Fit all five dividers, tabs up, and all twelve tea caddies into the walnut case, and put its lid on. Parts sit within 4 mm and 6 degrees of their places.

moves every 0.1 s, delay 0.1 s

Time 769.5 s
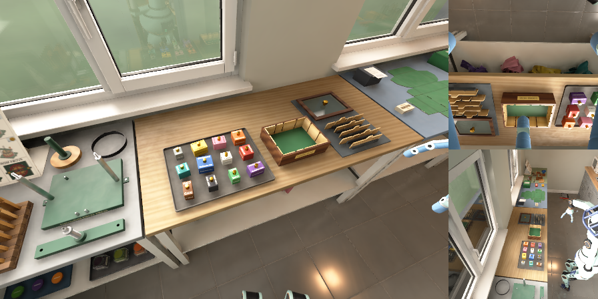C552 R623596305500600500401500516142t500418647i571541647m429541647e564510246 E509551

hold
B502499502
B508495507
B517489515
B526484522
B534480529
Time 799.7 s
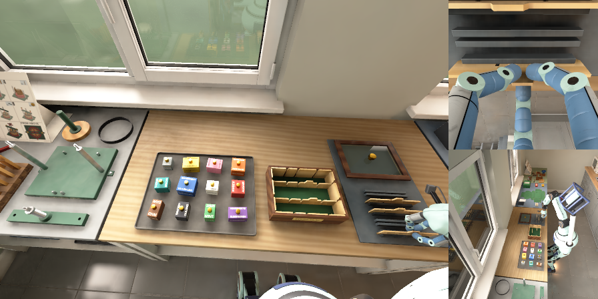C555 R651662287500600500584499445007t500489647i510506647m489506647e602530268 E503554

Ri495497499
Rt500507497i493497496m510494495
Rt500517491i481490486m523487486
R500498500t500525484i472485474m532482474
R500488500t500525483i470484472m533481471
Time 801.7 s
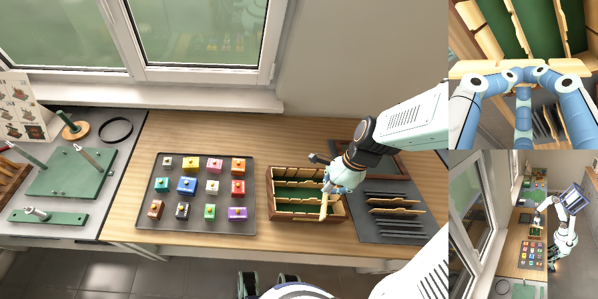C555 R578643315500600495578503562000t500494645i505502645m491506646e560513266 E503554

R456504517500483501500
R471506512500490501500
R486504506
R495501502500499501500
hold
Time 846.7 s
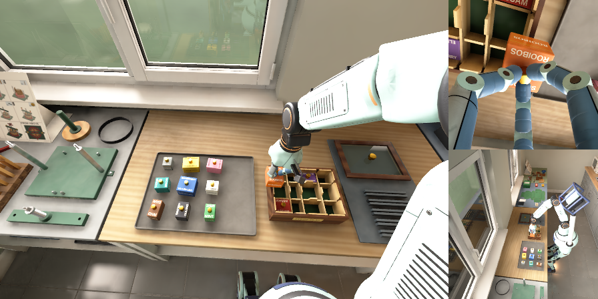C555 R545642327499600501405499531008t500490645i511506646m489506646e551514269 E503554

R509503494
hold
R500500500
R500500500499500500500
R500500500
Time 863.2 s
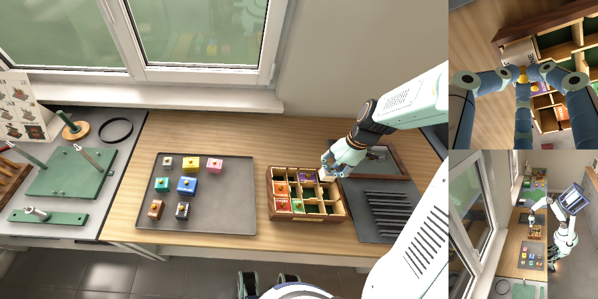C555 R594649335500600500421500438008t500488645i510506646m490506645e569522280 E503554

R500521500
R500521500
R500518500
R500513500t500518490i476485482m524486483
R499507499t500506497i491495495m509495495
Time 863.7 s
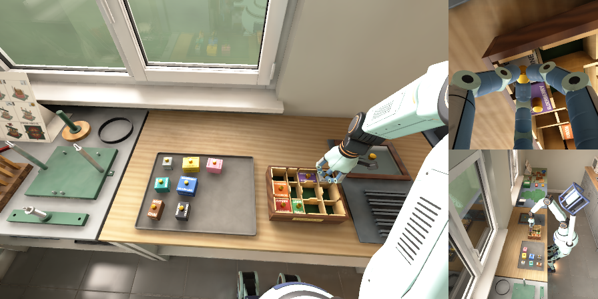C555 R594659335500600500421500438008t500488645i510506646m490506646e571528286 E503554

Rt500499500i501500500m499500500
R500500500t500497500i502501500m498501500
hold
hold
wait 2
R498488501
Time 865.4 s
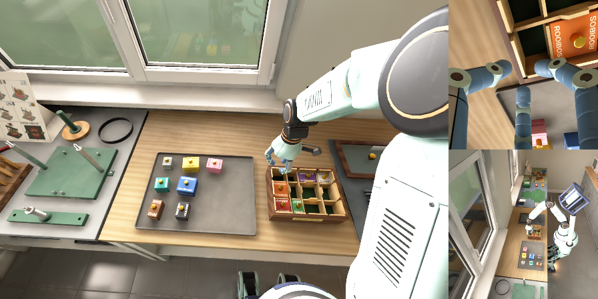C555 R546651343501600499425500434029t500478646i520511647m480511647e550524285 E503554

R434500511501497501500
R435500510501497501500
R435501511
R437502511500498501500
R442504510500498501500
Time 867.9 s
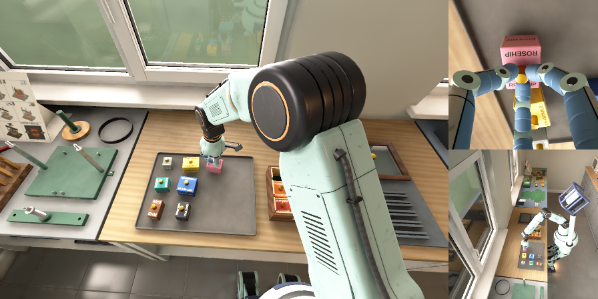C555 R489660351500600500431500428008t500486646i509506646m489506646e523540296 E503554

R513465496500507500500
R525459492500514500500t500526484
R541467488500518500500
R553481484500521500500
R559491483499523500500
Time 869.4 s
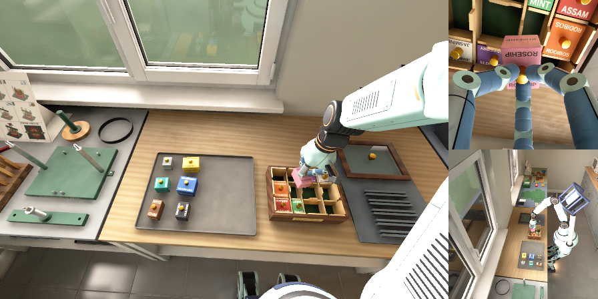C555 R570642328499600501408498539008t500487646i509506646m490506646e557515270 E503554

R555501484499518499500
R542503488500512499500
R527504493500507499500
R513503497
R504501499
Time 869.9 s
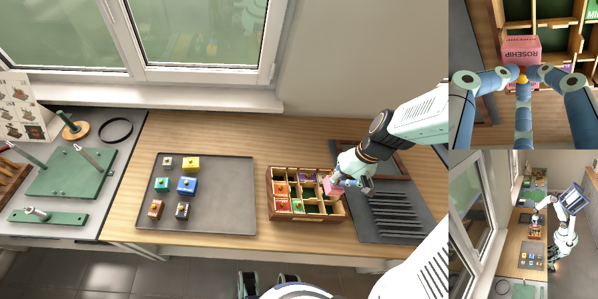C555 R592643321499600501420499560008t500487646i509506646m490506646e566515269 E503554

R500500500500500499500
R500500500
hold
R499503501501498499500
R499506501501496499500
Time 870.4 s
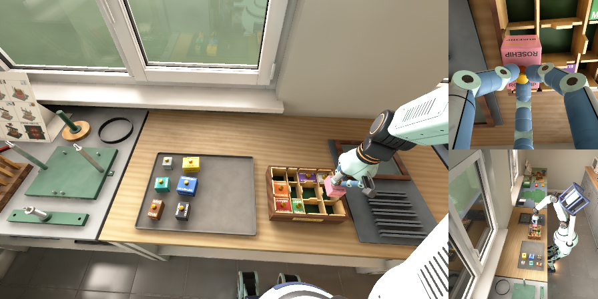C555 R593643321500600501420499560008t500487646i509506646m490506646e566516269 E503554

R499509500501496499500
R499514500
R500518500
R500520500
R500521500
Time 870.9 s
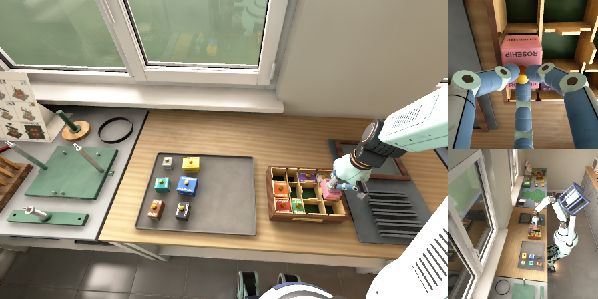C555 R593651321501600502418500557008t500487646i509506646m490506646e567518273 E503554

R500521500
R500518500t500525485i470481474m532481472
R500514500t500519489i476485481m525485480
R500507499t500507497i491494495m509495495
Rt500499500i501501500m499501500
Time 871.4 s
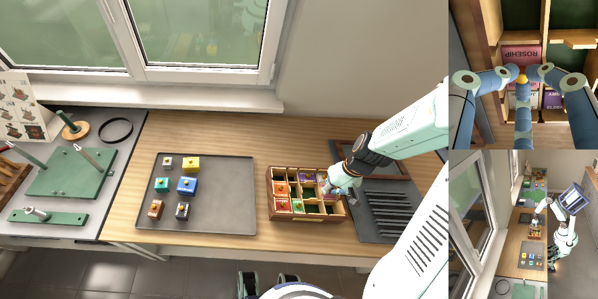C555 R593661321501600502418500557008t500486646i509506646m490506646e571523280 E503554

Rt500497500i503502500m498502500
Rt500497500i503502500m497502500
Rt500497500
hold
Rt500497500i502501500
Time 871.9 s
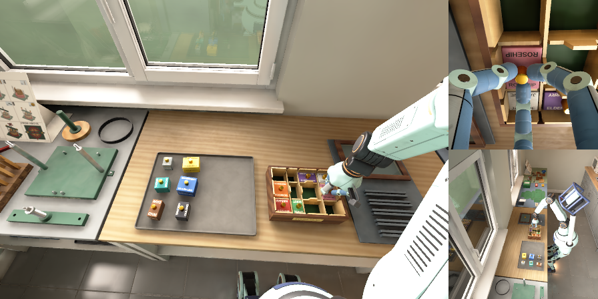C555 R593660321501600502418500557015t500484645i511507645m485508647e571523280 E503554

Ri503502500
Rt500497501i503502501
Rt500496501i503502501
hold
Ri503502502
R500499500
R498489500500501500500t500496502i504503502
R493479499500502500500t500490502i510506502m495503500
R473479497500508500500t500496501i507504500
R452484494500514500500t500499500i504502500
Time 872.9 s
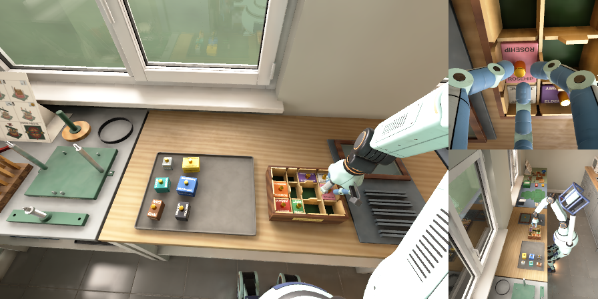C555 R591656321501600502418500558023t500478647i516510647m485509647e568520277 E503554

R440491493500519501500
R437497493500522501500
R437500493499524501500
R435501492499525501500
R435501492500526501500
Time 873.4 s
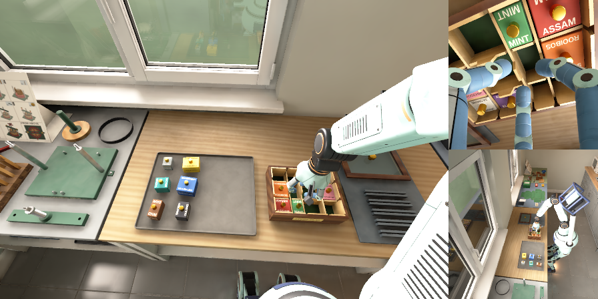C555 R561651317502600501444500583030t500477647i520512647m481511647e555515270 E503554

R436500493500527501500
R435500492500529502500
R434501492500529502500
R435501493500528502500
R434500492500528502500
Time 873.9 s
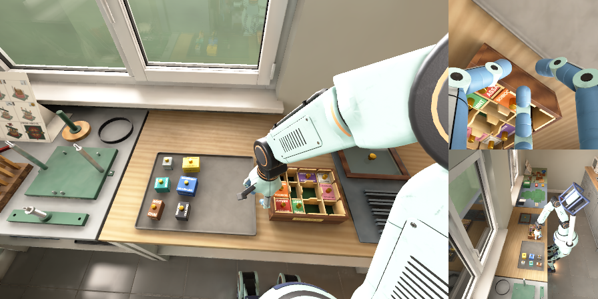C555 R525651313502600501493500600030t500477647i520512647m480511647e543515270 E503554

R435500492500527502500
R436501493500526502500
R434501493500525501500
R436501493500523501500
R438502492500521502500
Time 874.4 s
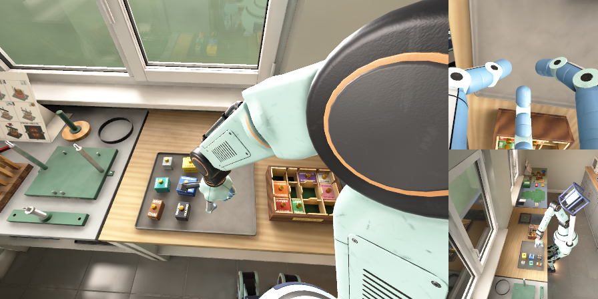C555 R490651308502600500542499591030t500477647i520512647m480511647e527519272 E503554

R443505493500518502500
R458509495500512501500
R473511497500507501500
R488508499
hold
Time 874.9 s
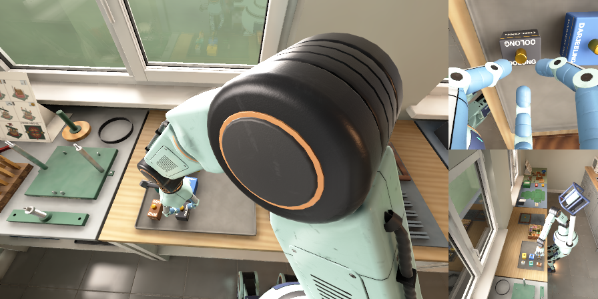C555 R464654305501600500566499575030t500477647i520512647m480511647e512527273 E503554

hold
hold
R499506500
R498513500t500505500i495497500m505497500
R498515500
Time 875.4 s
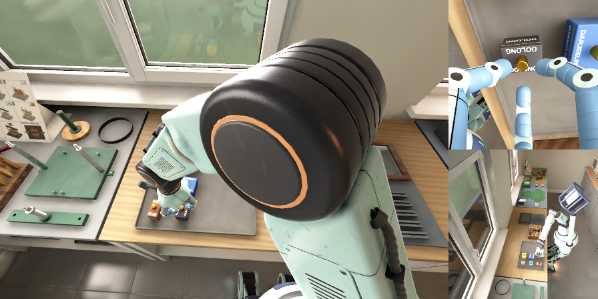C555 R463656305500600500566500575030t500477647i520512647m480511647e511528274 E503554

R500513500t500505500i495496500m505497500
R500507500t500505500i494496500m505497500
Rt500505500i494497500m505497500
Rt500505500i494497499m505497500
Rt500501500i494497499m501499499
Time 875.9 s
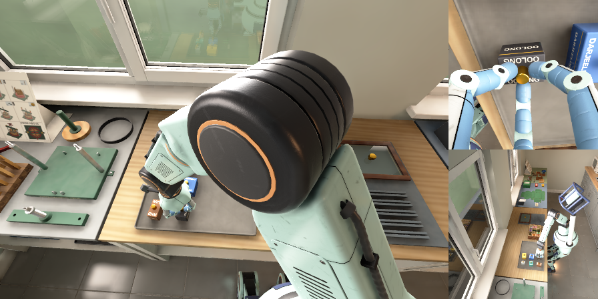C555 R463661305500600500566500575013t500485647i513507647m487507647e509531276 E503554

Rt500506497i491495495m509495495
Rt500516491i479488486m521488486
R500498500t500520488i476486481m526486481
R501489500i477487482m525486482
R503477501500501500500i477487483
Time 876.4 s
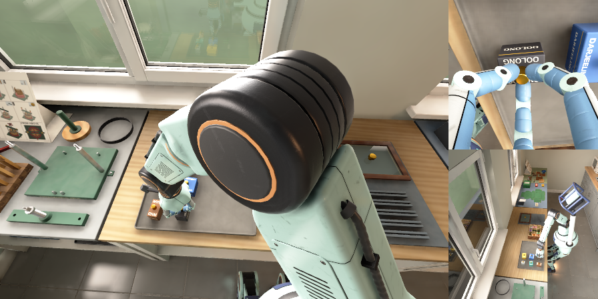C555 R463661305500600500566500575009t500487646i510506647m489506647e509530276 E503554

R512465505500508500500
R525460509500516500500t500519489i476486482m525485481
R541467514500522500500t500522487i473484479m528483478
R552480519500526500500t500524484i471483475m531482474
R557491521500528499500t500525484i470482474m532481473
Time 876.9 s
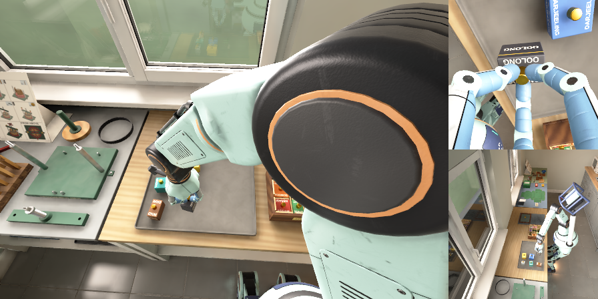C555 R474644309499600501581500559008t500487646i509505646m489506646e522520270 E503554

R559497521500530499500
R559500522500532499500
R559501522500532499500
R559501521500532499500
R559500521500531499500
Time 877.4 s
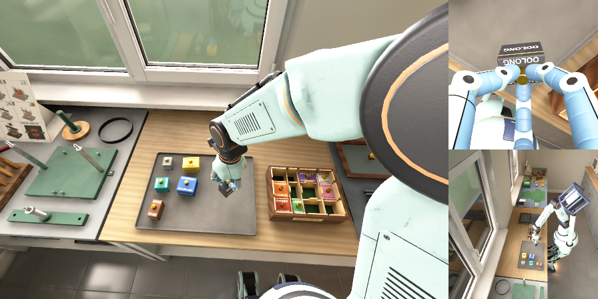C555 R506642321500600500600500505008t500487646i509505646m489507646e538516270 E503554

R561500522501530499500
R559500522501528499500
R557501521500526499500
R554502520500522498500
R541503515500515498500
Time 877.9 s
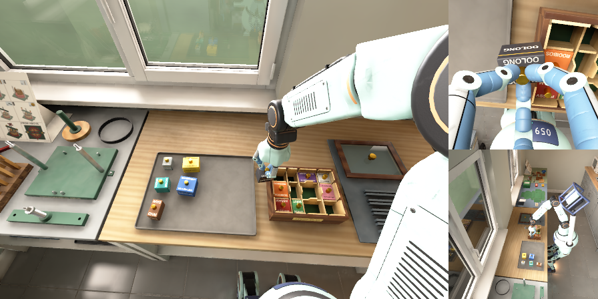C555 R538642332499600500588501452008t500487646i509505646m489507646e548516273 E503554

R527505510500509499500
R513504505
Ri469483474m531480472
hold
hold
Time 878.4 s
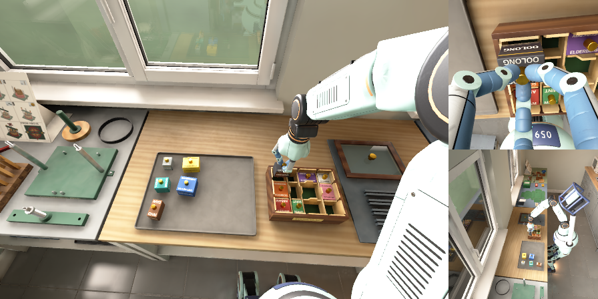C555 R551644337501600500579499439008t500487646i509505646m489507646e552518276 E503554

R500502501499501500500
R500505502498501500500
R500510501
R500514501
R500518500
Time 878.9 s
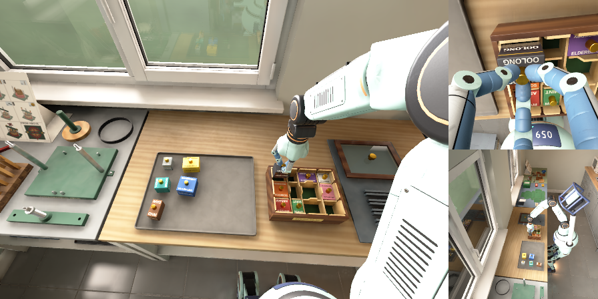C555 R551646337501600498579498438008t500487646i509506646m489506646e552520279 E503554

R500520500
R500521500
R500521500
R500518499
R500513499t500519489i476486482m525484481
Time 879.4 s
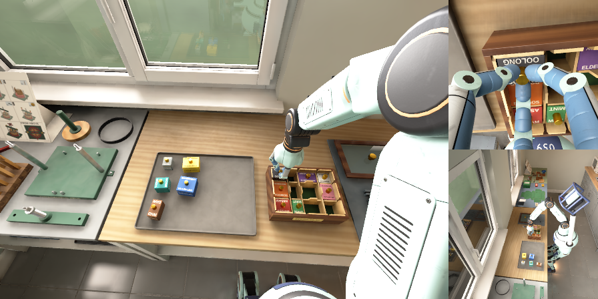C555 R551657337501600498579498438008t500487646i509506646m489506646e552525286 E503554

R500507500t500507497i491495495m509494495
Rt500499500i501500500m499500500
Rt500497500i502502500m498501500
Rt500496500i503502500m497502500
hold
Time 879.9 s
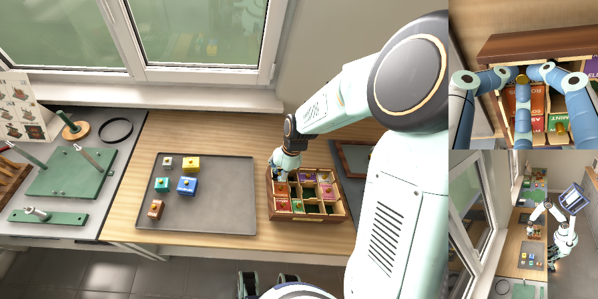C555 R551661337501600498579498438013t500485646i511507647m487508647e552527289 E503554

Rt500498500
Rt500498500
hold
Rt500498500
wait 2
R498488500t500498501
R493478500500499500500t500492501i506503499m495502499
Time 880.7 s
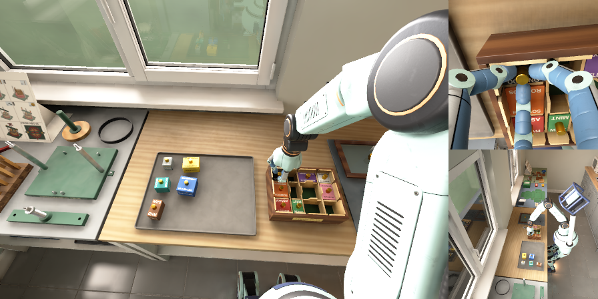C555 R551661337501600498579498438017t500483645i513508647m485509647e552527289 E503554

R473478497500494500500t500495501i506503500m495503500
R452483495500488500500m496502500
R440491495500484500500
R437498495500482501500i502501500
R437501494500481501500
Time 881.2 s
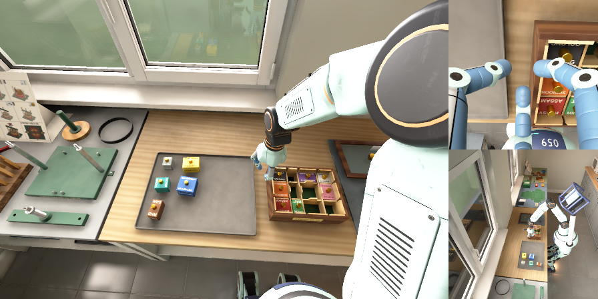C555 R533651336501600499587498451029t500477646i519511647m481511647e545522282 E503554

R437500494500480501500
R435500494500479501500
R436501494500479501500
R436501494500479501500
R437501494500481501500
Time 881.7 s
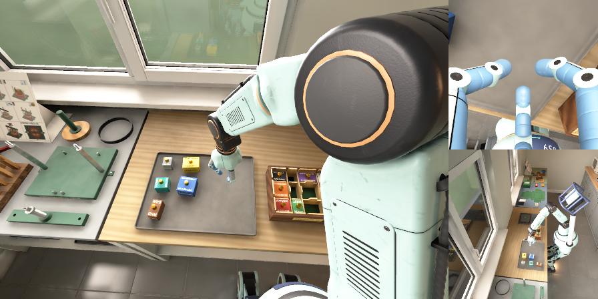C555 R498651332502600500599498488030t500477646i520512646m480511647e529525282 E503554

R437502494500483502500
R443504495500485502500
R459508497500490501500
R476511498500495501500
R489508499
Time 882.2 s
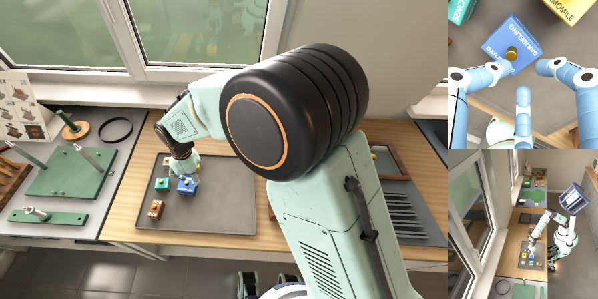C555 R467653329501600500598499518030t500477646i520512646m480511647e514533284 E503554

R498503500
hold
hold
R500506500
R500513500t500505500i496498500m504498500
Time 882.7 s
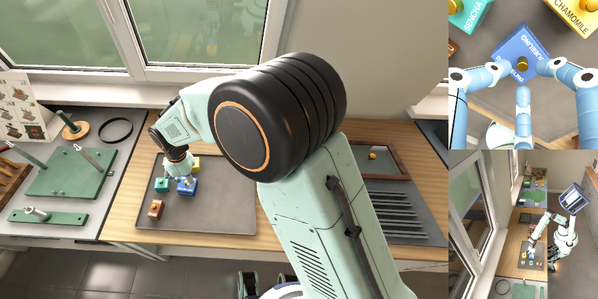C555 R464655329500600500598500519030t500477646i520512646m480511647e512535284 E503554

R500515500
R500512500t500505500i496498500m504498500
R500507500t500505500i496497500m505497500
Rt500505500i496497500
Rt500505500i496497500m505497500
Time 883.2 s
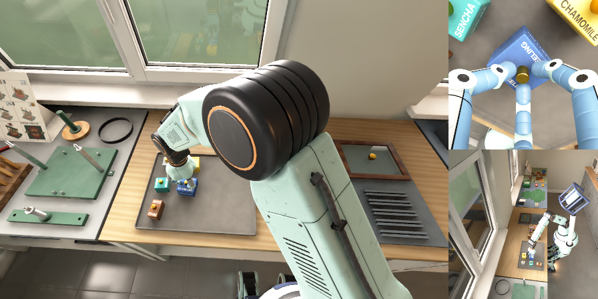C555 R464661329500600500598500519019t500483647i516509647m485509647e510538286 E503554

Rt500505500i495498500m505497500
Rt500499500i495498500m501500500
Rt500505498i494497497m507496496
R500498500t500516491i482489487m520488486
R500488500t500521488i477486482m526485481
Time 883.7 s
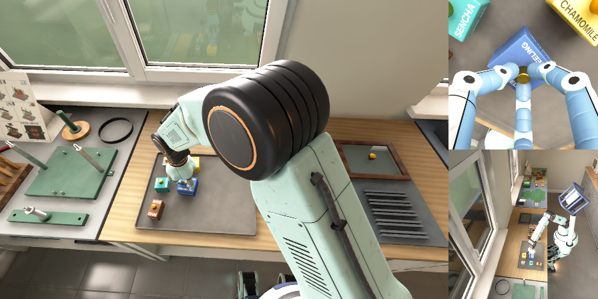C555 R464661329500600500598500519012t500486647i512507647m488507647e510538286 E503554

R503476500m524486482
R515464499i478488484m524486483
R530458498500499500500t500521487i475486481m527484480
R547467497500498500500t500523485i472485478m529482476
R559482496t500526483i470483475m532481473
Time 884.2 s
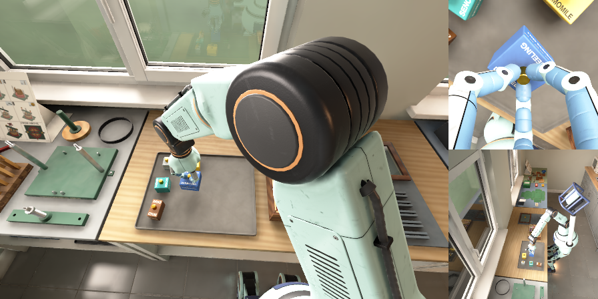C555 R471647328500600500598500520008t500488646i511506646m489507646e518528280 E503554

R563493496499499499500
R565498496499498499500
R567500495500498499500
R567500495500498499500
R565500496500498499500
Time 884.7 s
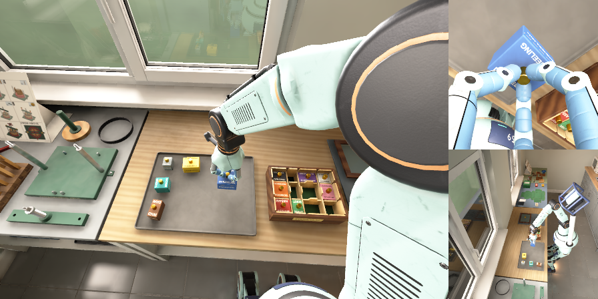C555 R505642326499600500597501523008t500489646i511506646m489507646e537518273 E503554

R566500496500498499500
R566499496500498499500
R565499496500498499500
R566500496500498499500
R566500496
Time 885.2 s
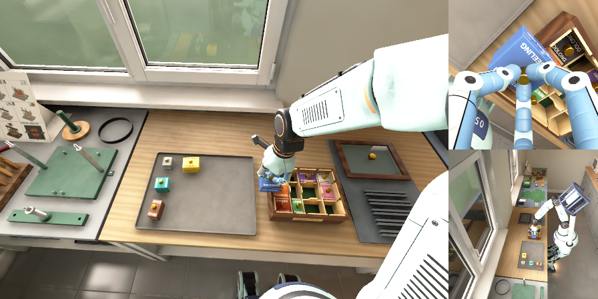C555 R541642324499600500596501526008t500489646i511506646m489507646e550513267 E503554

R564501496500499499500
R559502496500498499500
R545503497
R530504499
R515503500t500525484i470484475m531480473
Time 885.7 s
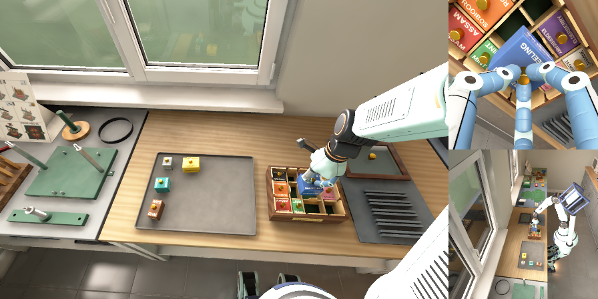C555 R573643321499600500596501529008t500489646i511506646m489507646e559514267 E503554

hold
hold
hold
R500503501498502499500
R500506502498504499500
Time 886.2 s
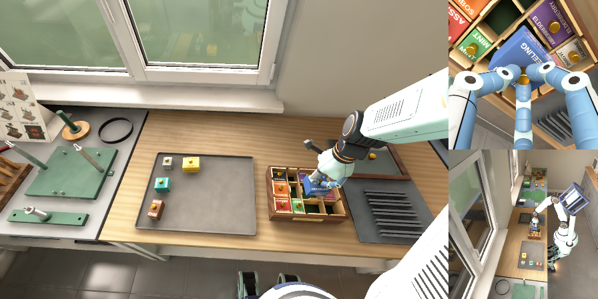C555 R577644321500600500596500529008t500489646i510506646m489507646e560514268 E503554

R500510502499503500500
R500513500
R500517500
R500520500
R500522500
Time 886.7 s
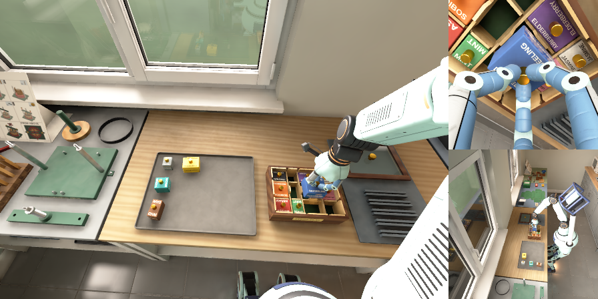C555 R578650322500600498597500525008t500489646i510506646m489507646e562517274 E503554

R500521500
R500517500
R500513500t500519488i476487482m524484481
R500507500t500507497i491495495m509494495
Rt500499500i501500500m499500500
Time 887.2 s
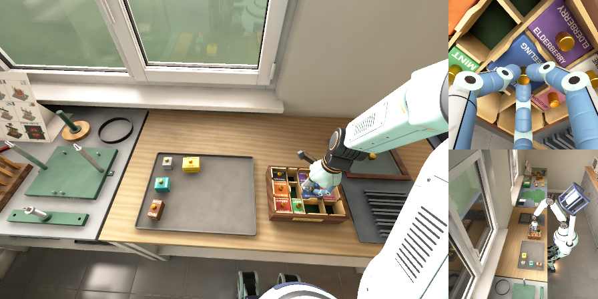C555 R578660322500600498597500525008t500489646i510506646m489507646e564522281 E503554

Rt500497500i503502500m498502500
Rt500496500i503502500m497502500
R500501500
Rt500499500
Rt500499500i501501500
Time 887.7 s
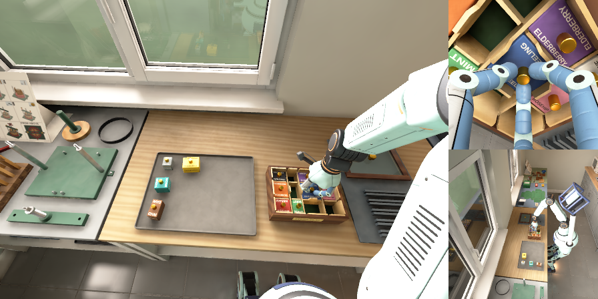C555 R578661322500600498597500525016t500484646i514508646m486509647e564523282 E503554

Rt500499500i501501500m499500500
Rt500498500
hold
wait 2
R498488500
R493477502t500495500i505503500m496503500
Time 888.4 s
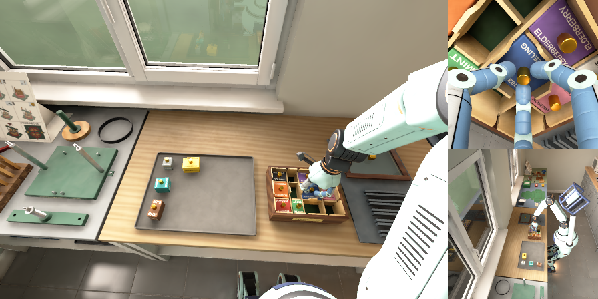C555 R578661322500600498597500525020t500482646i515509646m484509647e564523282 E503554

R474477507500496500500
R454484513499492500500
R442492516500490500500m498501500
R439498517500489501500
R439500517500488501500
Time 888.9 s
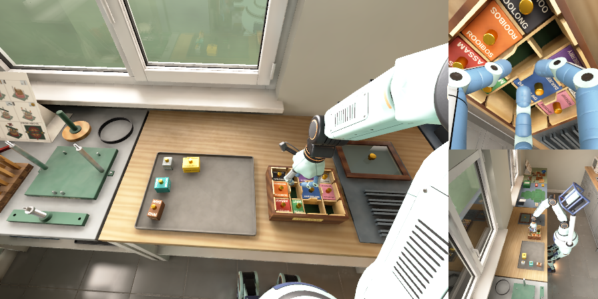C555 R560651327501600498594499535030t500477646i520512646m481512647e555518277 E503554

R437501518500487501500
R438501517500486501500
R438501517501486501500
R437500518501486501500
R439500518500486501500
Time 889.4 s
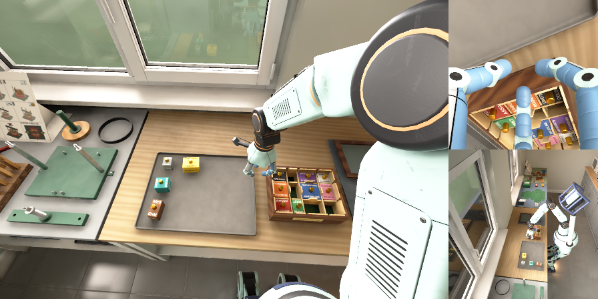C555 R525651336501600499582499557030t500477646i520512646m480512647e541523283 E503554

R438501517500486501500
R438501517501486502500
R437500518501487502500
R438500518500488501500
R440503517500489501500
